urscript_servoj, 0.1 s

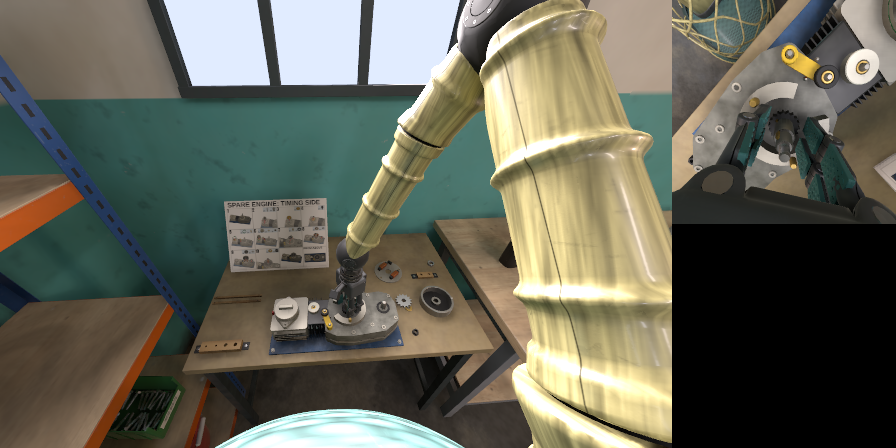R joints 135 3 20 127 -59 -19 132, 550 -79 924, 0 1 -100, 88 48 1, 45. Torso joints 713. Camera 136 -7 1574, 79 -6 -61, -7 -100 0
servoj([2.3546, 0.0486, 0.3571, 2.2226, -1.0349, -0.3230, 2.3036])
rq_move(152)
set_torso([0.713])

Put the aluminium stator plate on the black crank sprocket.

servoj([2.3660, 0.0603, 0.3660, 2.2264, -1.0256, -0.3383, 2.2939])
rq_move(136)
